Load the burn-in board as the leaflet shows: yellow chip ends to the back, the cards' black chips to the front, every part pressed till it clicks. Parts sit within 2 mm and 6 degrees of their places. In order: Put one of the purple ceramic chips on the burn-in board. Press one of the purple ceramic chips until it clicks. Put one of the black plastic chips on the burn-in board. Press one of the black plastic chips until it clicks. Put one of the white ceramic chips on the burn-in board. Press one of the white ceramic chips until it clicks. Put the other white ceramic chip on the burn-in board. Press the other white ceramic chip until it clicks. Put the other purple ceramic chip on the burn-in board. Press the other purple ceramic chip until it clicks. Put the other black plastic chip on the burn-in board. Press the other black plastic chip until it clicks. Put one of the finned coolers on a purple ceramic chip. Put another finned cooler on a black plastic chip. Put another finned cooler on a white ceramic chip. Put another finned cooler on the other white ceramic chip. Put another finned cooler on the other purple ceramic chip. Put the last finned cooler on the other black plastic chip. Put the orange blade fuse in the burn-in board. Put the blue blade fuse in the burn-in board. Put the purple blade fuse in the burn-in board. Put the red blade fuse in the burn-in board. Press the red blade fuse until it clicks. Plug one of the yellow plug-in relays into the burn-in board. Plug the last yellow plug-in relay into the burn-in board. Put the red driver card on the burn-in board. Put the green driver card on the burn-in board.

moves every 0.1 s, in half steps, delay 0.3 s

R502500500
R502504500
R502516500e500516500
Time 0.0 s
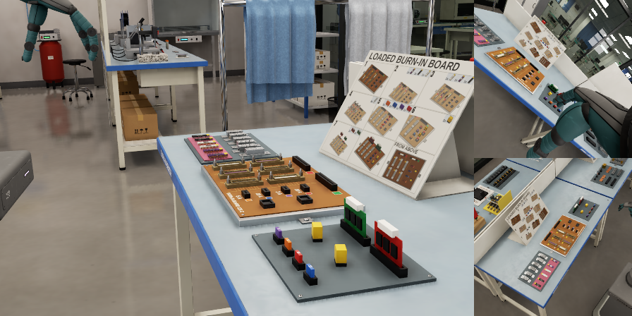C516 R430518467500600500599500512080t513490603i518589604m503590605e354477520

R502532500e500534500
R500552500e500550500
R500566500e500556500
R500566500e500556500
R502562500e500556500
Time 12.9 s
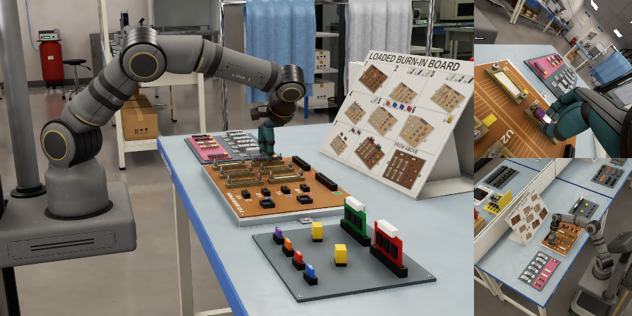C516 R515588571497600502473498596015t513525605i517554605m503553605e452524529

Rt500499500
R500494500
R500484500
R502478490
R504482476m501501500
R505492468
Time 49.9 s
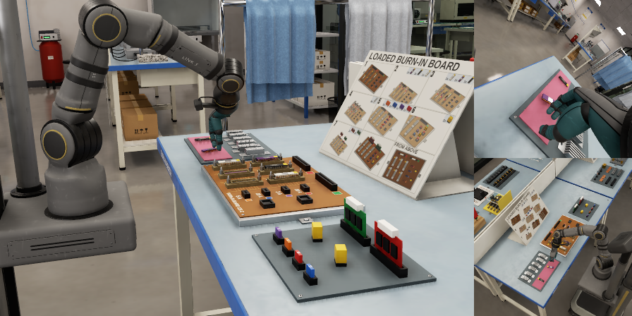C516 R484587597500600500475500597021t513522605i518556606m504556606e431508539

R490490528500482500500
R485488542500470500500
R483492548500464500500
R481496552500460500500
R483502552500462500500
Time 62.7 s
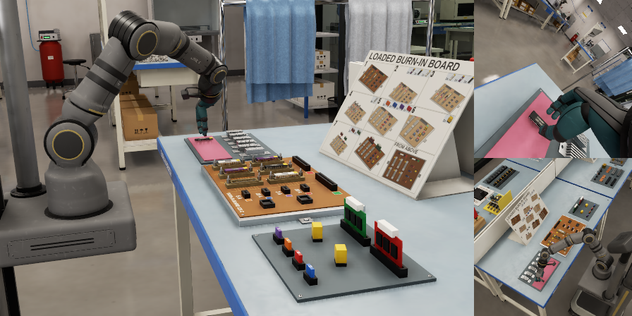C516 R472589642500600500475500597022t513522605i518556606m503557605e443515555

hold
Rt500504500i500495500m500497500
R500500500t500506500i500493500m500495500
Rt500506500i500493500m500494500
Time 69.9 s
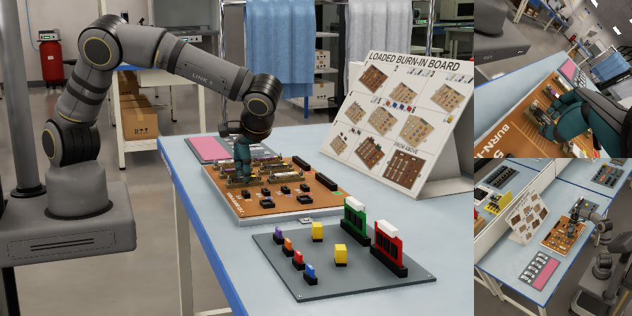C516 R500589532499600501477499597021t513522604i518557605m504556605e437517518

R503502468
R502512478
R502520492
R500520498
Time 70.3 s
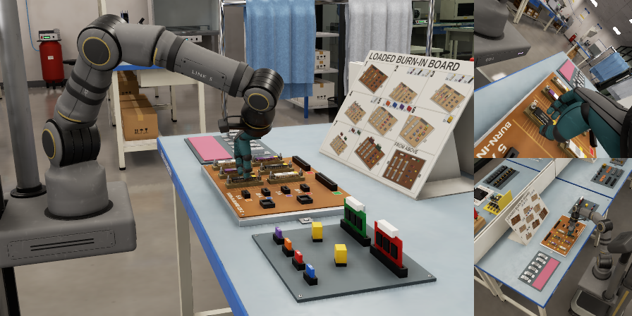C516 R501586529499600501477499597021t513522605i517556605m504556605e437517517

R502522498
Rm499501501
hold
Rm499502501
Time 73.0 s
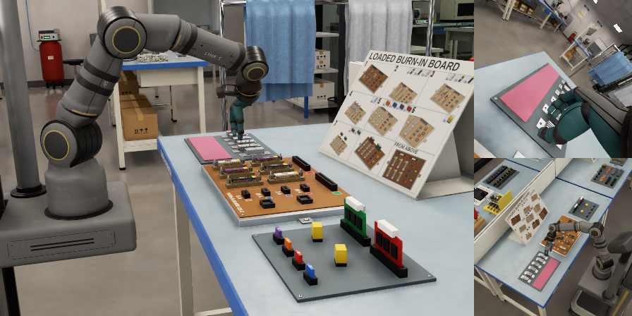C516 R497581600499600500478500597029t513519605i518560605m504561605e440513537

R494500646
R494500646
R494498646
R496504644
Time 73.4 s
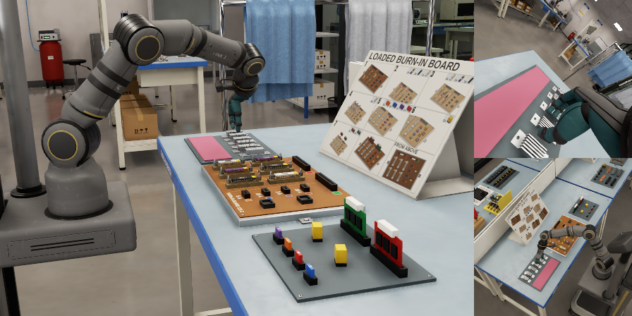C516 R496581623499600500478500598029t513519605i518560605m504561605e447517546

R496512640
R496524618500502498500
R497536586
R499536552
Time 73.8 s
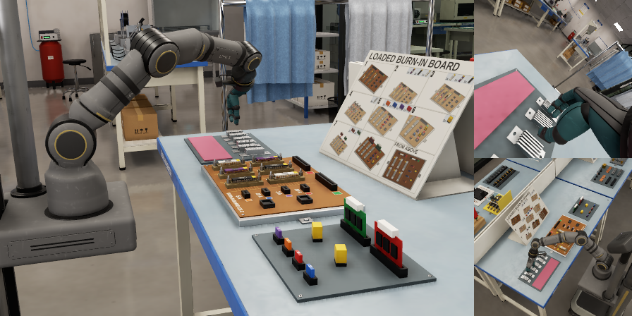C516 R495581646499600500478500597029t513519605i518560605m504561605e453525560

hold
R502512510
hold
R502500498
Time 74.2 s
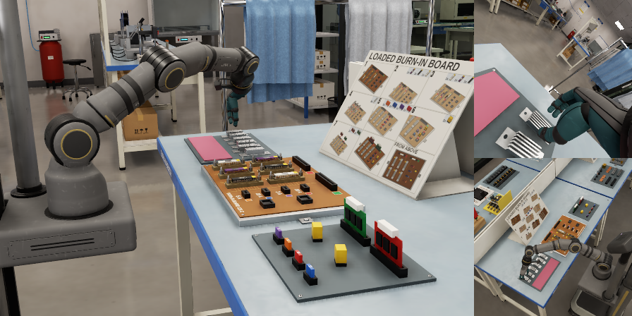C516 R494586660500600499478500598029t513519605i518560605m504561605e455535573

hold
R502500496
R502508496
R502518494
R502528494
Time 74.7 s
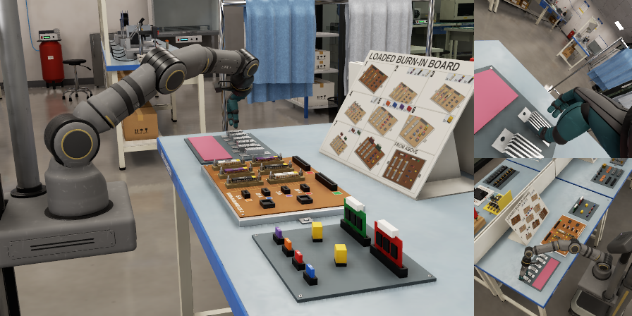C516 R494587661500600500479500598029t513519605i518560605m504561605e455537574

R502534494
R500526496
R500516498
hold
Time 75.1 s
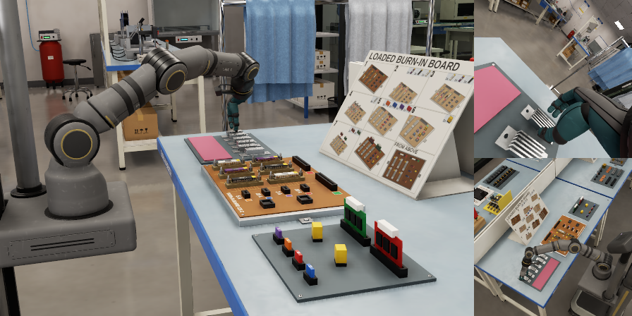C516 R495590660500600500479500598029t513519605i518560605m504561605e455537574

Rt500503500i500498500m500497500
Rt500505500i500496500m500495500
Ri500496500
Rt500505500i500496500m500495500
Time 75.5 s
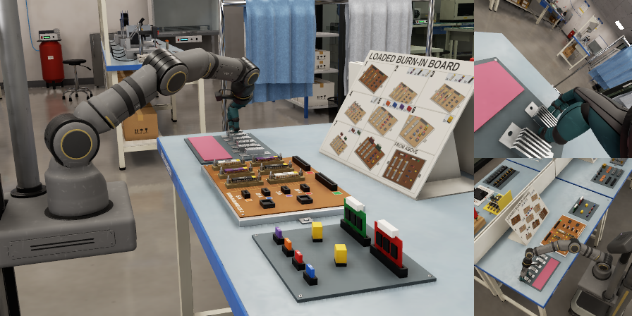C516 R495593660500600500479500598029t513519605i518560605m504561605e456537573

Rt500502500i500495500m500495500
Rt500499500m499500500
Rt501507498i500497499m500498499
Rt501516495i500493497m500496498
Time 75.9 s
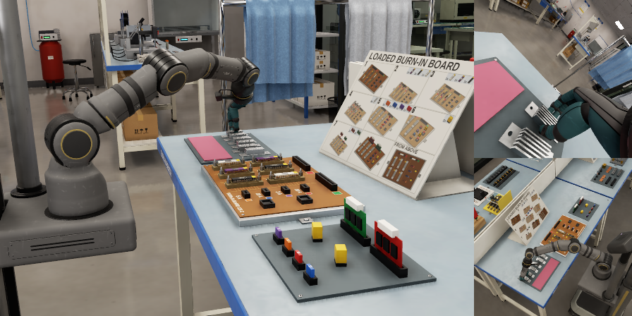C516 R495593660500600500479500598021t513523605i518556605m504556606e456537573

R500496498t502523492i500490496m500494497
R500474496t502520493i499489496
R502450488i499488496m500493497
R507426464
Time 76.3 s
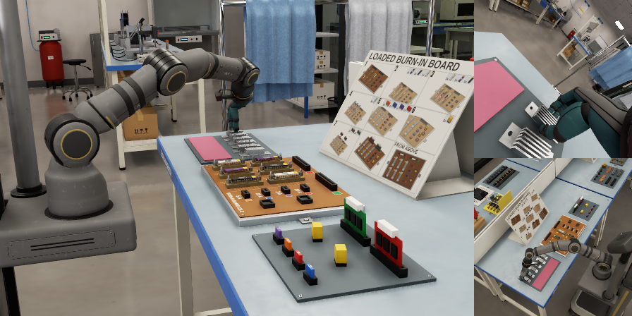C516 R495593660500600500479500598018t513524604i518555605m503555605e456537573

R515418434
R522434400500498500500
R526460378
R530482363
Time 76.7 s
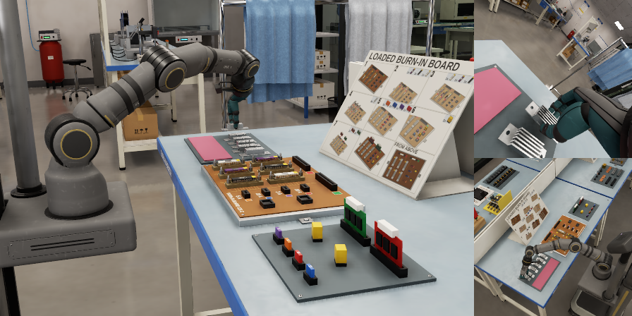C516 R495585658500600500479500598018t513525604i517555605m503555605e455535572

R532494359
R532498357500498502500
R532498357
R530500357
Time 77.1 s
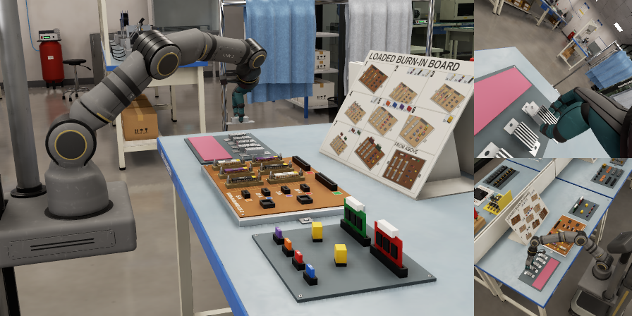C516 R499579639500600500478500598018t513525604i517555605m503555605e454526560

R532500357
R530500357
R532500357498498500500
R532498357e491498442
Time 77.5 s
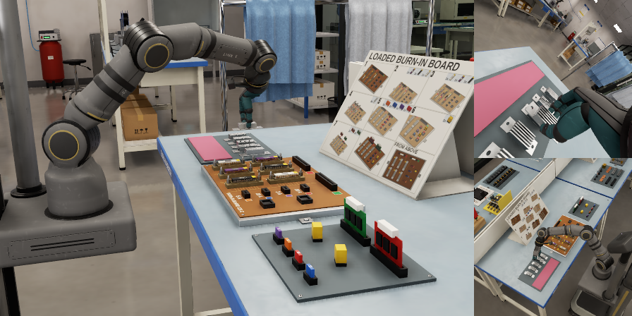C516 R504579617500600500477500597018t513525604i517555605m503555605e452521547

R532500359
R530502361500498500500
R528508372t501519494m501493498
R522516396
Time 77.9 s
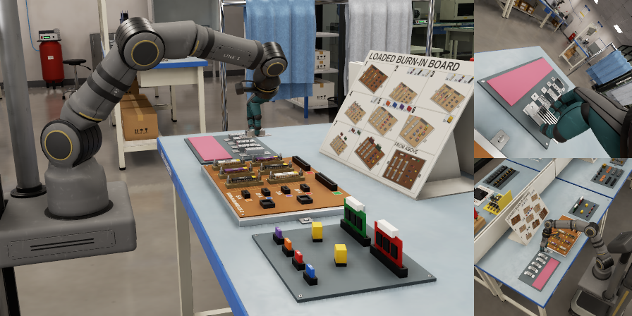C516 R509579595500600500476500597018t513525604i517555605m503555605e449519538

R517522424
R509518456
hold
R502504494
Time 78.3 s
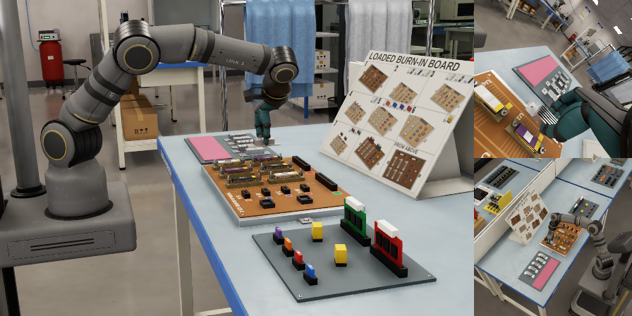C516 R514580575500600501476499597018t513525604i517555605m503555605e449520530

hold
hold
hold
R502504498500498500500
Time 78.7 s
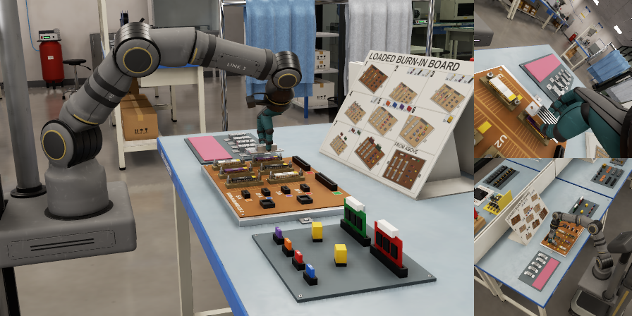C516 R515582571500600500476500597018t513525604i517555605m504555605e449521528

R502508496502496500500
R502512496
R502514498
R500514500
R500512500
R500508500
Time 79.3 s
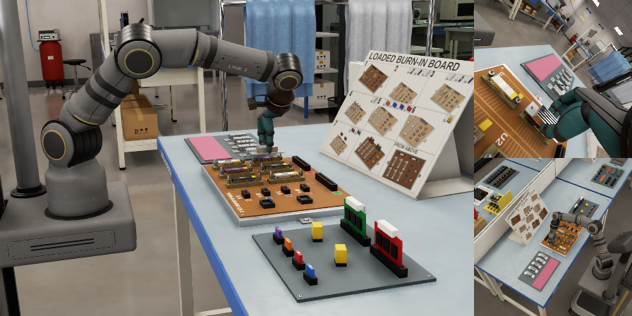C516 R515583571500600501474499597018t513525604i517555605m504555605e450522528

hold
hold
R500508500t501523491i500485495m500491496
R500514500t503534483i499478490m500487494
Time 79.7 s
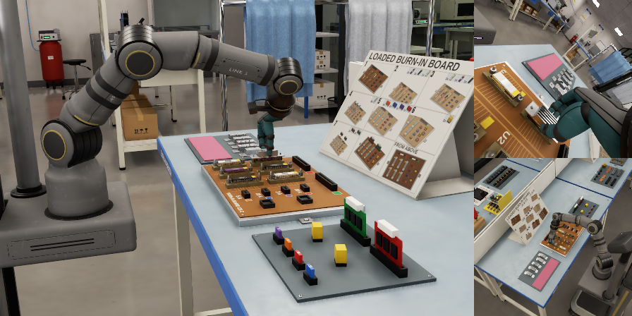C516 R515585571500600501474499597018t513525604i517555605m504555605e450522528

R500520500t504535482i499476490m500486494
R502524500t505536481i501476489
R502524500
hold
hold
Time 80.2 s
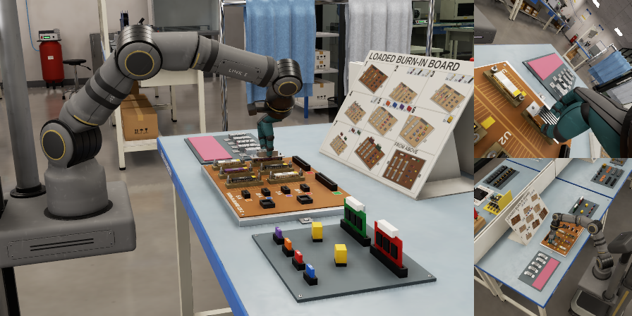C516 R515586571501600501474499597016t512525604i516554604m502554604e451522527

hold
R504510500
R504500500t504529488i502482494m501490497
Rt501510497i501494498m501497499
R502500500t500499500i499500500m500501500
Ri498501500
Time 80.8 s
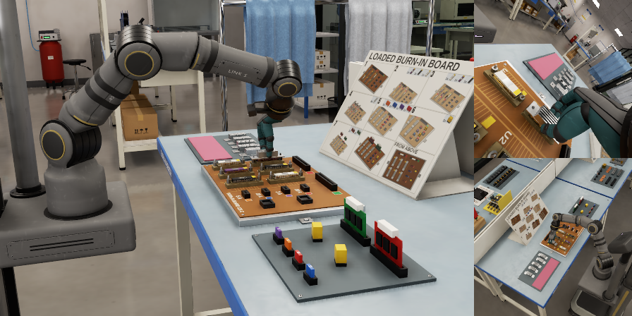C516 R515586571501600501474499597016t512525604i515554604m502554604e451523527

Rt499499500i499501500m499502500
Rt500498500i500502500m500502500
Rt500497500i500503500m500504500
Ri500503500m500502500
Rt500496500m500501500
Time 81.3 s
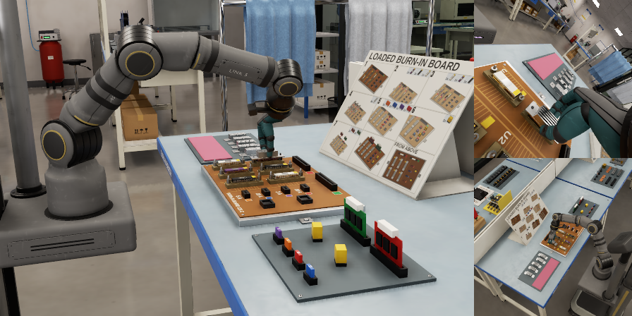C516 R515586571500600501474499597022t512522604i515556605m502557605e451523528

Rt500498500i502501500m501501500
R500496500
R500476504
R498454514i501500500
R489450550500498500500
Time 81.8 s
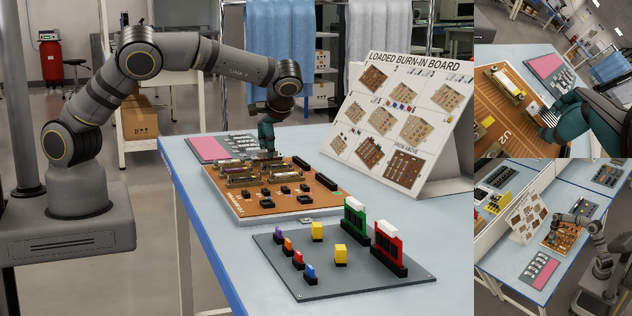C516 R515586571500600501474499597028t512518604i516559605m503559605e451523527

R479458588
R472476620
R468488637500498500500
R466496643500496500500
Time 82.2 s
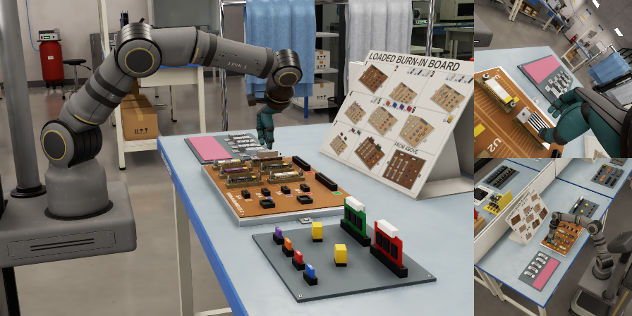C516 R514580575500600501474499596029t512518604i517559605m503560605e450521529

R466498645
R468500643
R468500643500498500500
R468500643500498500500
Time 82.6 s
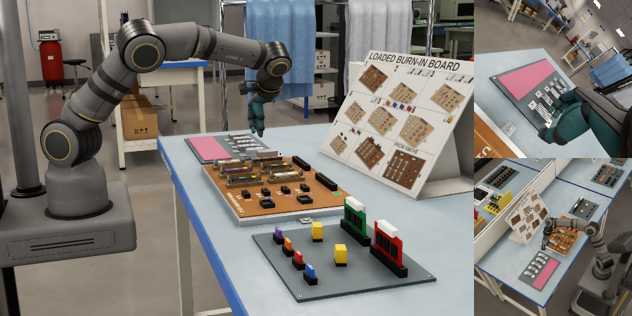C516 R509578596500600501472500596029t512518604i517559605m503560605e450520536

R466500645500496500500
R466498645
R466500643
R468512635502498498500
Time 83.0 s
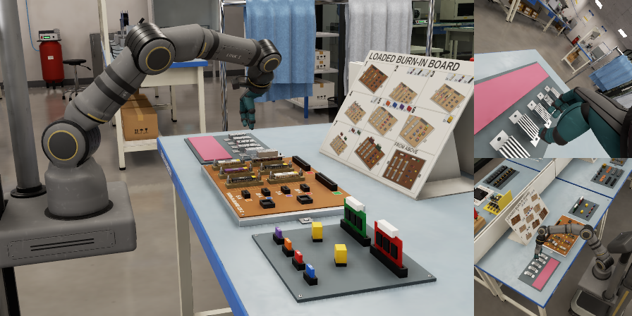C516 R504578619500600500471500596029t512518604i517559605m503560605e453522546

R472528620
R479544586502498498500
R489550552500498500500
R496540522
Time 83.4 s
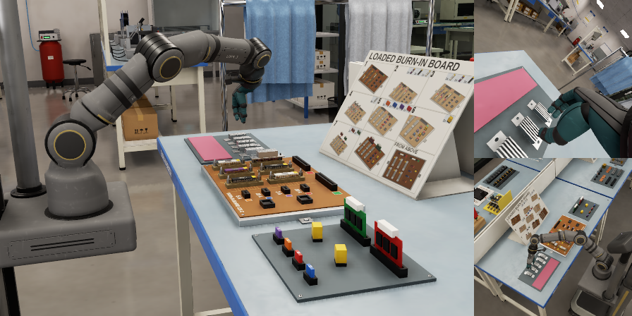C516 R499579641500600500469500595029t512518604i517559605m503560605e456528559

hold
hold
hold
hold
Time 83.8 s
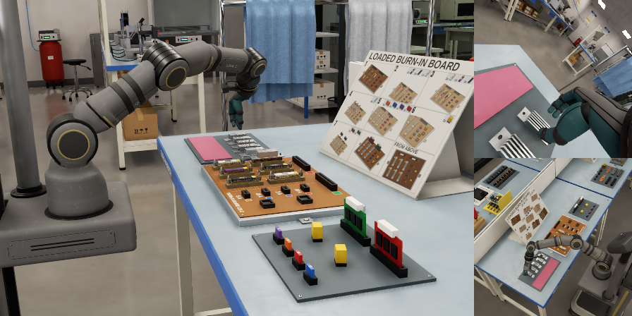C516 R497586650500600499468500595029t512518604i517559605m503560605e457534567

R500498498
hold
hold
R500498496
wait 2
R500498498
hold
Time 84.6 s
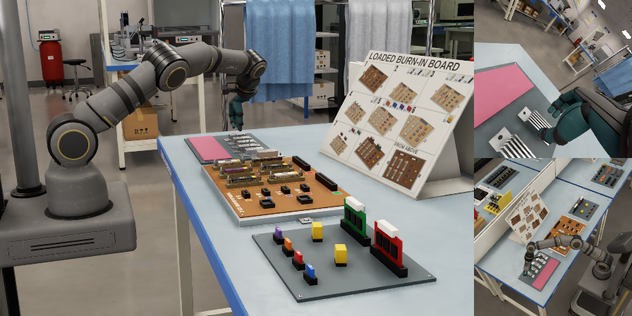C516 R497587650500600500468500595029t512518604i517559605m503560605e457534567

hold
R500508498
R500520498
R500532498
R500536498
R500528498
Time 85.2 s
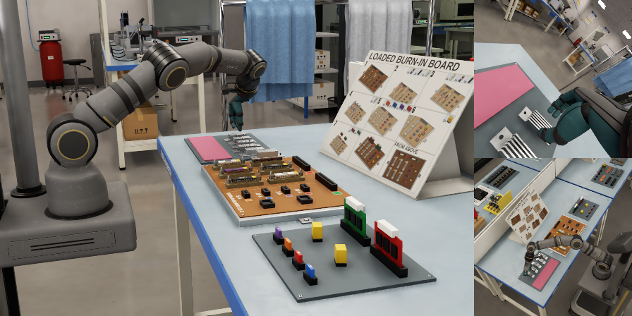C516 R497587650500600500468500595029t512518604i517559605m503560605e457534567

hold
hold
Rt501503500m500498500
Rt501505500i501497500m500496500
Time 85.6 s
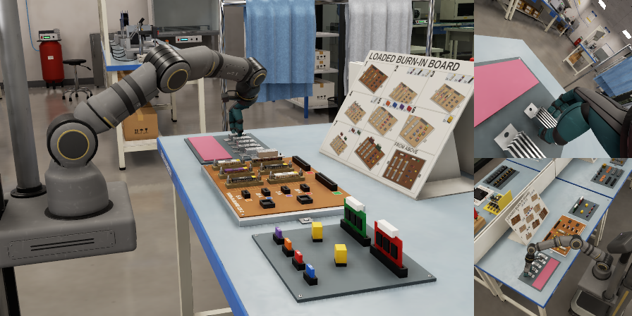C516 R496592650500600500468500595029t512518604i517559605m503560605e458535567

hold
Rt500504500m500496500
Rt500504500i500497500m500496500
Rt500499500m500501500
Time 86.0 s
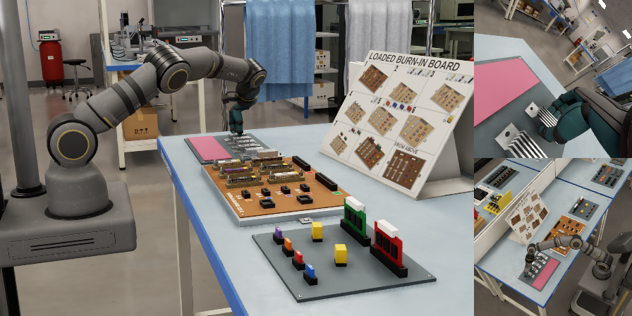C516 R496593650500600500468500595024t513521604i518558605m503557605e458535566

Ri500497500
Rt500507498m500498499
Rt501516496i499494499m501495499
Rt502522493i499490497m501492498
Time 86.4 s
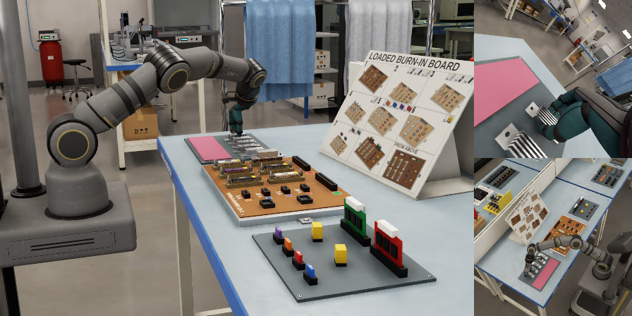C516 R496593650500600500468500595021t513522605i518556605m503556605e458535566

R500494498t502519494i499489496
R502472494t502519494i500488496m500492498
R504446486m500492497
R509424458502502500500
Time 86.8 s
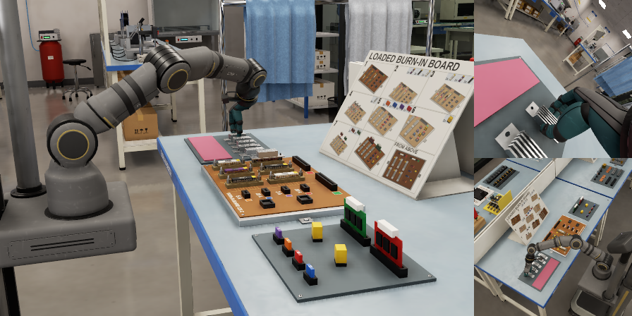C516 R496593650500600500468500595018t513525604i517556605m504556605e458535566

R517418426
R524436390500504500500
R530462367
R534484355
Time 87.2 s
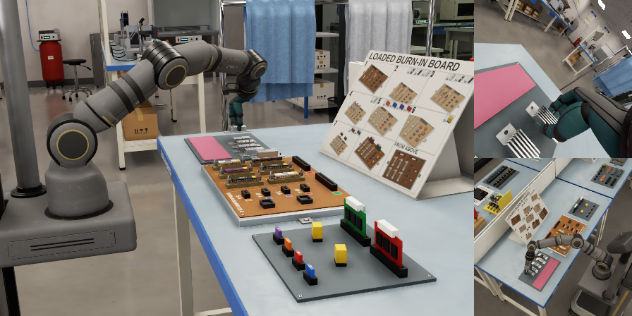C516 R497585647500600500469500595018t513525604i518555605m504555605e457533565

R534494351500502502500
R534498349500504502500
R535500347
R533500347
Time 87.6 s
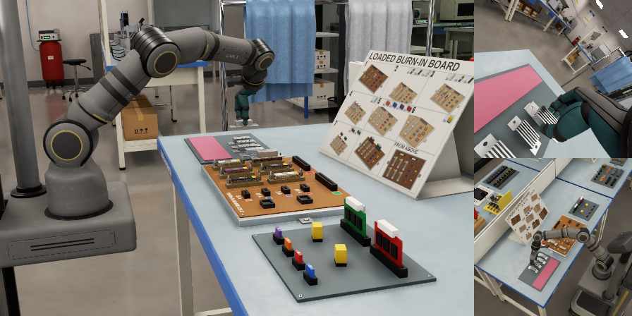C516 R502579627500600500470500595018t513525604i518555605m504555605e454525553

R534500349498502500500
R534500349498502500500
R536500349498504500500
R536500349
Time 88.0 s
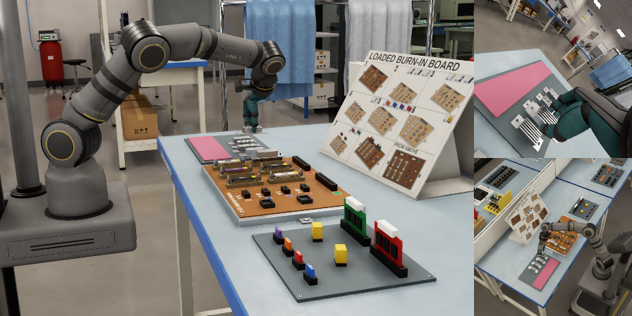C516 R507578603500600501472499596018t513525604i518555605m504555605e451521541

R536500349500504500500
R534502353
R532506361
R526516386500502502500
